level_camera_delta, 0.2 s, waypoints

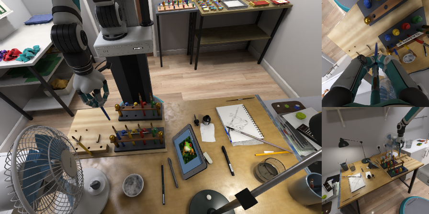R -280 421 400, -7 100 -3, 8 -3 -100, 4, tips 0 -8 146, 9 -3 147, 6 9 146, -6 9 147, -9 -3 147. Base. Camera 668, -5 76 65, 100 7 0

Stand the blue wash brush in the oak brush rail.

R520501543503489498510t500519487i474510479m483477479r517477479l527510477 B500500500
